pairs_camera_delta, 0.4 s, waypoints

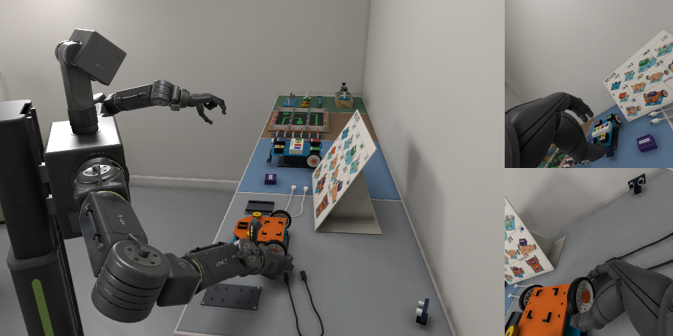R 54 213 1055, -3 -6 100, 88 47 5, 57, tips 13 7 105, 21 77 105, 5 76 105, -8 34 53, -18 33 48. L -124 -180 1448, 55 70 46, -79 62 -1, 44, tips 13 -11 104, 20 -67 105, 5 -68 105, -8 -34 55, -18 -33 50. Base. Camera 645, -1 -92 -38

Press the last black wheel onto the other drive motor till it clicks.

R: position x=+0 y=+2 z=-3 grip=-14 thumb thumb_x=+0 thumb_y=+12 thumb_z=-1 index index_x=-1 index_y=-7 index_z=+0 middle middle_x=+0 middle_y=-5 middle_z=+0 ring ring_x=+0 ring_y=+0 ring_z=-4 little little_x=+0 little_y=+1 little_z=-4 | L: position x=+0 y=+0 z=+0 grip=+1 thumb thumb_x=+0 thumb_y=+0 thumb_z=+0 index index_x=+0 index_y=+0 index_z=+0 middle middle_x=+0 middle_y=+0 middle_z=+0 ring ring_x=+0 ring_y=+0 ring_z=-1 little little_x=+0 little_y=+0 little_z=+0 | base forward=+0 left=+0 turn_left=+0.0
